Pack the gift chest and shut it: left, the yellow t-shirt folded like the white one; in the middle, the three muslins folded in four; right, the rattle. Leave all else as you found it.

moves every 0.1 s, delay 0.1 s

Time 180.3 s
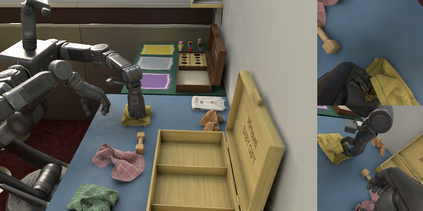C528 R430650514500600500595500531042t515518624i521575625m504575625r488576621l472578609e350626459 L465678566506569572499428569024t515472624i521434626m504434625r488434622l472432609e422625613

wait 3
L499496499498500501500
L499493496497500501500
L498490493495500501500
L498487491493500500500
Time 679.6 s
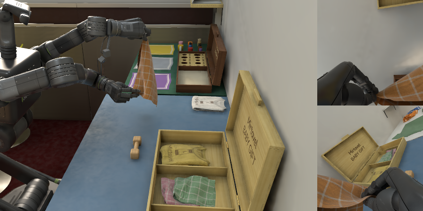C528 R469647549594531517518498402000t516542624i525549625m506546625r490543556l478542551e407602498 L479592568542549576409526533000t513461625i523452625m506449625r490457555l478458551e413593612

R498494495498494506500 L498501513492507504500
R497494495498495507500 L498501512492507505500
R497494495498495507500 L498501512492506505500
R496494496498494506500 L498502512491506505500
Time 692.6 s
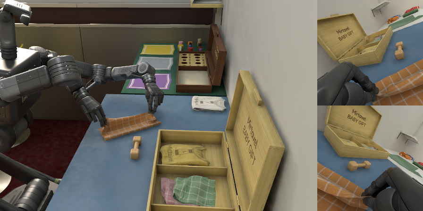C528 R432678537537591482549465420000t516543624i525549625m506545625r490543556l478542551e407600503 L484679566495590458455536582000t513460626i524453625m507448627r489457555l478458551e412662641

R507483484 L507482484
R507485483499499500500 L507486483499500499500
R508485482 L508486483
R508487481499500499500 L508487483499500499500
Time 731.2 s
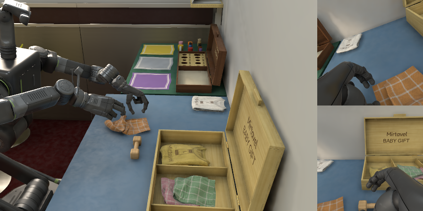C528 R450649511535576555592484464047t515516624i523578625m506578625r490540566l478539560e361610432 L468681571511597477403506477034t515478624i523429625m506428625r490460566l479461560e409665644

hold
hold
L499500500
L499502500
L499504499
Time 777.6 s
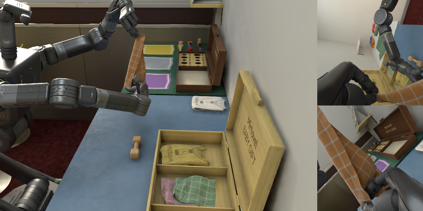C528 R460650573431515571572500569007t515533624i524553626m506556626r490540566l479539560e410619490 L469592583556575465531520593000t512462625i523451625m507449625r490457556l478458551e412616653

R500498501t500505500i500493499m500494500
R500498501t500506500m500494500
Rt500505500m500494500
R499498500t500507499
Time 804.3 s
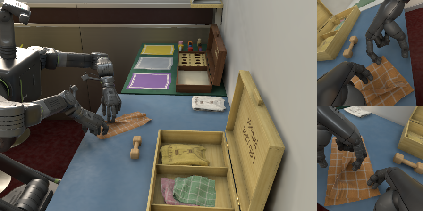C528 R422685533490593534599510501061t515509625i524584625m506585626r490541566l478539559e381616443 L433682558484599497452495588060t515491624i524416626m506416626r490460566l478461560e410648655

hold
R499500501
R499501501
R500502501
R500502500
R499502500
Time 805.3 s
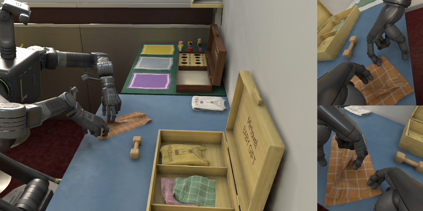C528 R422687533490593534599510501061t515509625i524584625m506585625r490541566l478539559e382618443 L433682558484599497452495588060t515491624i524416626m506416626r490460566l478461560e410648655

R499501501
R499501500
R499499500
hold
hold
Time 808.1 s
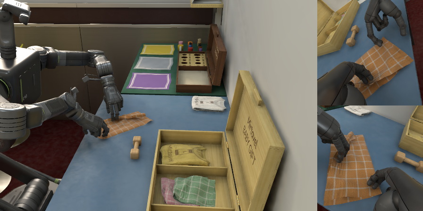C528 R422687533490593534599510501061t515509625i524584625m507585625r490541566l478539559e382618443 L436687572496600504453495588060t515491624i524416626m506416626r490460566l478461560e403648666

L510499506
L510499506500500499500
L510499506
L510499506
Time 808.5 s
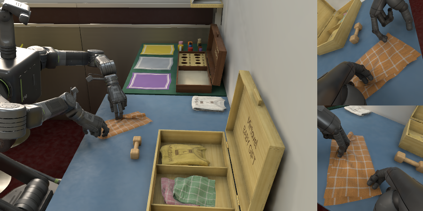C528 R422687533490593534599510501061t515509625i524584625m506584625r490541566l478539559e382618443 L441687575497600504452495588060t515491624i524416626m506416626r490460566l478461560e402648667

L510499505
Rm500501501 L510499505
L509499504
L507499504
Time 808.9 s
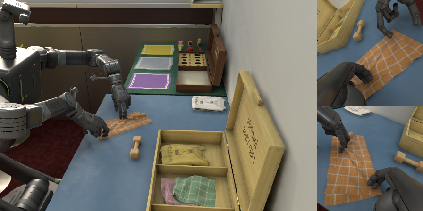C528 R422687533490593534600510501061t515509625i524584625m506584625r490541566l478539559e382618443 L445687577497600504452495588060t515491624i524416626m506416626r490460566l478461560e402648667

L505499503
L503499502
hold
L500498500
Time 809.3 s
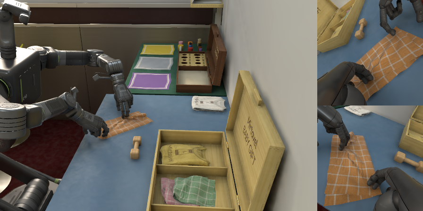C528 R422687533490593534600510501061t515509625i524584625m506584626r490541566l478539559e382618443 L447687578497600504452495588060t515491624i524416626m506416626r490460566l478461560e402648667

hold
Rm500501500
hold
L498496500
L497492500
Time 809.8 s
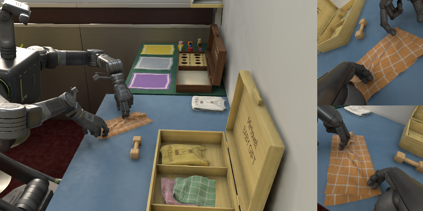C528 R422687533490593534600510501061t515509625i524584625m506585625r490541566l478539559e382618443 L447687579497600504452495588060t515491624i524416626m506416626r490460566l478461560e403648667

L497488500501500500500
L499486500e503490499
L503485497
L507486494
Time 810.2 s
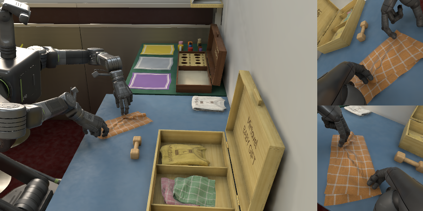C528 R422687533490593534600510501061t515509625i524584625m506585625r490541566l478539559e382618443 L447682578497600505452495588060t515491624i524416626m506416626r490460566l478461560e403645667

L512489490
L517492488
L518496486
L516500487
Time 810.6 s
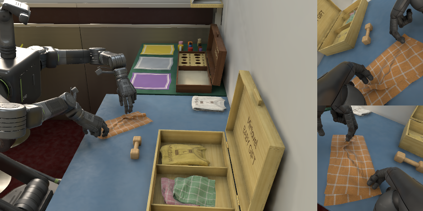C528 R422687533490593534600510501061t515509625i524584625m506585625r490541566l478539559e382617443 L454678573497600505453494588060t515491624i524416626m506416626r490460566l478461560e408643660

Rm500501500 L514503489
L512504491500500499500
L509503493
L505503495
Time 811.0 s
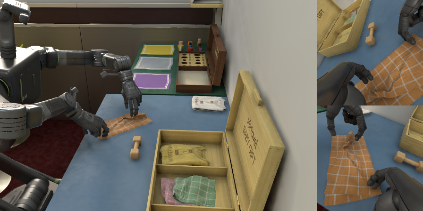C528 R422687533490593534600510501061t515509625i524584625m506585625r490541566l478539559e382617443 L459680570497600505453494588060t515491624i524416626m506416626r490460566l478461560e411644655

L502501498
hold
hold
hold
L498501500
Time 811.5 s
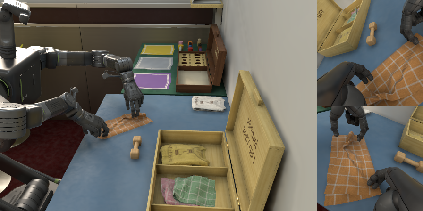C528 R422687533490593534599510501061t515509625i524584625m506585625r490541566l478539559e382618443 L460680569498600505453495588060t515491624i524416626m506416626r490460566l478461560e412644654

L497503500
L495506501
L493508501
Rm501500500 L491510502
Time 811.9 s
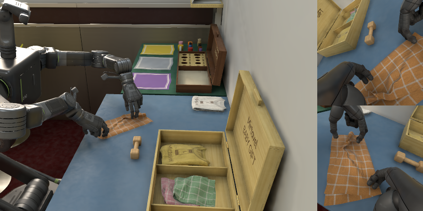C528 R422687533490593534599510501061t515509625i524584625m506585625r490541566l478539559e382618443 L459682569498600505453495588060t515491624i524416626m506416626r490460566l478461560e411645654

Rm501500500 L490509503
Rm499500500 L490508506499500500500
Rm499500500 L490506510
L491503513
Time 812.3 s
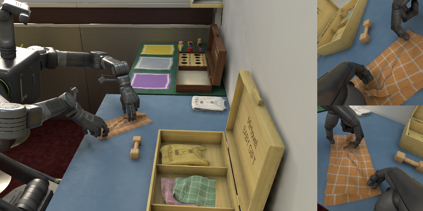C528 R422687533490593534599510501061t515509625i524584625m506585625r490541566l478539559e382618443 L454687571498600504453495588060t515491624i524416626m506416626r490460566l478461560e408648658

L490500513
L490499514
L491499515
L491499514
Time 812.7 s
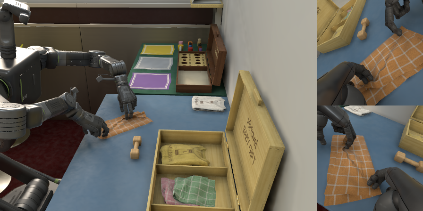C528 R422687533490593534599510501061t515509625i524584625m506585625r490541566l478539559e382618443 L451687576498600504453495588060t515491624i524416626m506416626r490460566l478461560e405648663

L490499514e491495514
L490499514
L490498514
L491497513
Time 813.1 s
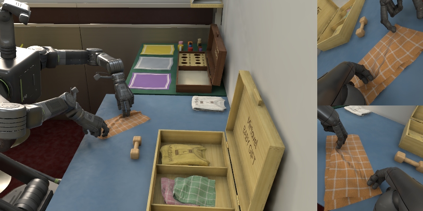C528 R422687533490593534599510501061t515509625i524584625m506584625r490541566l478539559e382618443 L447687583498600504453496588060t515491624i524416626m506416626r490460566l478461560e400646670

L493494511
Rm500500501 L494490508
L496485505
L500483501
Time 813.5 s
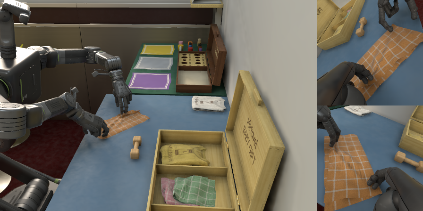C528 R422687533490593534600510501061t515509625i524584625m506584626r490541566l478539559e382618443 L444683586498600504453496588060t515491624i524416626m506416626r490460566l478461560e398645673

L504484497
L507485494
Rm500501500 L509485493
L510488491
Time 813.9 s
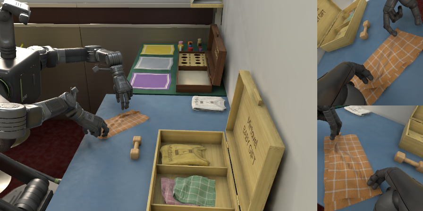C528 R422687533490593534600510501060t515509625i524584625m506584626r490541566l478539559e382618443 L447677585498600504453495588060t515491624i524416626m506416626r490460566l478461560e401642671

L511491491
Rm500501500 L510495491
L510498492
L510500492
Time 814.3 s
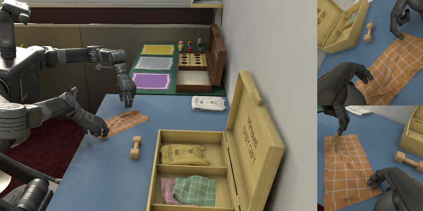C528 R422687533490593534600510501061t515509625i524584625m506584625r490541566l478539559e382618443 L452675581497600504453495588060t515491624i524416626m506416626r490460566l478461560e404642666

Rm500501500 L511500492
L511500492
L512500491
L513501490
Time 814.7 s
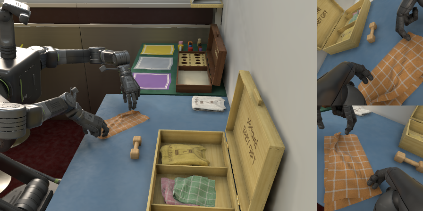C528 R422687533490593534599510501061t515509625i524584625m506585625r490541566l478539559e382618443 L457676577497600504453495588060t515491624i524416626m506416626r490460566l478461560e408642661

L513503490
L511504492
L509503493
L507502494
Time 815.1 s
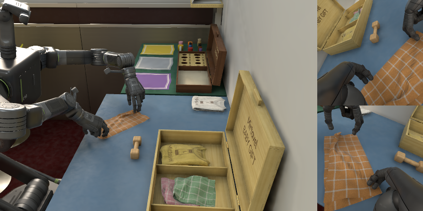C528 R422687533490593534599510501061t515509625i524584625m507584625r490541566l478539559e382618443 L462678574497600504453495588060t515491624i524416626m506416626r490460566l478461560e411643656

L505501496
Rm499501500 L502501498
L500500500
hold
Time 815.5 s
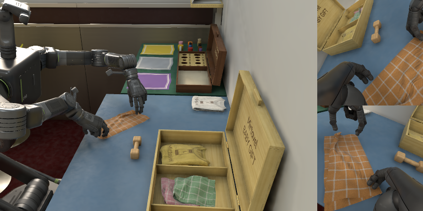C528 R422687533490593534599510501061t515509625i524584625m506585625r490541566l478539559e382618443 L464678573498600504453495588060t515491624i524416626m506416626r490460566l478461560e411643655

hold
R499493500 L499499504
R499487500 L499499508501498500500
R499481501m501500500 L499500512501496500500
R500480502 L499500513500495499500e495497511
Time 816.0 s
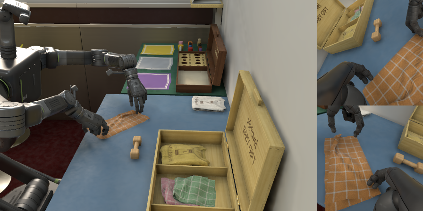C528 R422683533490593534599510501061t515509625i524584625m506585625r490541566l478539559e381615443 L464679575498600505450494587060t515491624i524416626m506416626r490460566l478461560e410643657

R505483504500496499500 L498501512500495499500
R511488507500492498500m500499500 L498501509500495500500
R517492511501487498500 L498502507500495500500
R522494515501484497500 L498502505500495500500
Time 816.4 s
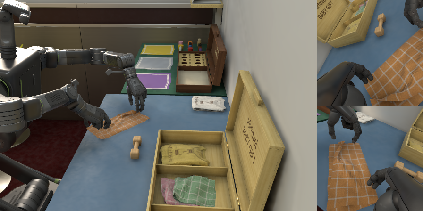C528 R426678536488594533599508512061t515509625i524584625m506585625r490541566l478539559e382612444 L464679580498600505444495583060t515491624i524416626m506416626r490460566l478461560e408643661

R525495517501482496500 L497502504500496500500
R525495518501482496500e515495515 L497501504
R523497516501483497500e515495516 L497501504500499500500
R521500514501484497500 L498501504
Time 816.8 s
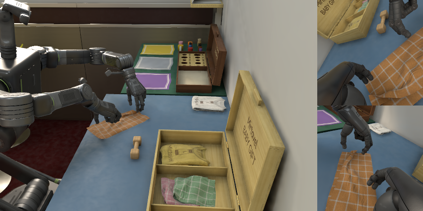C528 R437676543484594531593504537061t515509625i524584625m506584625r490541566l478539559e388610450 L463680581498600504441495580060t515491624i524416626m506416626r490460566l478461560e407643662

R520504513501485497500 L498503504
R520506513502486496500 L498502503
R519509513502486496500 L497502503
R519512513502485497500 L497502503
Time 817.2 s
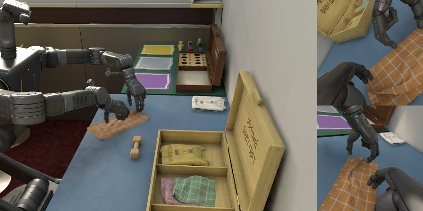C528 R444678548482594530584499554061t515509625i524584625m506584625r490541566l478539559e392613455 L462682583498600504441495580060t515491624i524416626m506416626r490460566l478461560e406644663

R517513511502487498500 L497502502
R514513509502489498500 L498502501
R509509507501492498500
R506506505501495498500e505521506 L498500500
